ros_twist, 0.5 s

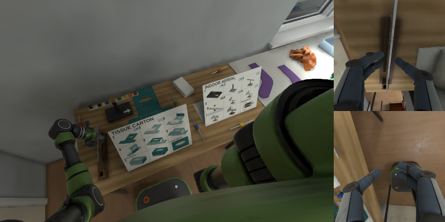R 141 -532 835, 12 0 -99, -99 0 -12, 36, tips 0 -27 145, 12 26 147, -12 26 146. L 504 247 858, -1 0 -100, -14 -99 0, 24, tips 0 21 145, 12 -20 146, -12 -20 146. Base. Camera 95 -25 1708, 47 -18 -86, -36 -93 0

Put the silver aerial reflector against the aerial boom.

right_twist: {linear: {x: 0.000, y: 0.000, z: 0.000}, angular: {x: 0.00, y: 0.00, z: 0.00}}
right_gripper: {position: 0.036}
right_thumb: {thumb_x: 0.000, thumb_y: 0.000, thumb_z: 0.000}
right_index: {index_x: 0.000, index_y: 0.000, index_z: 0.000}
right_middle: {middle_x: 0.000, middle_y: 0.000, middle_z: 0.000}
left_twist: {linear: {x: 0.000, y: 0.000, z: -0.010}, angular: {x: 0.00, y: 0.00, z: 0.00}}
left_gripper: {position: 0.017}
left_thumb: {thumb_x: 0.000, thumb_y: 0.001, thumb_z: 0.006}
left_index: {index_x: 0.000, index_y: 0.004, index_z: 0.004}
left_middle: {middle_x: 0.000, middle_y: 0.001, middle_z: 0.004}
cmd_vel: {linear: {x: 0.000, y: 0.000}, angular: {z: 0.000}}
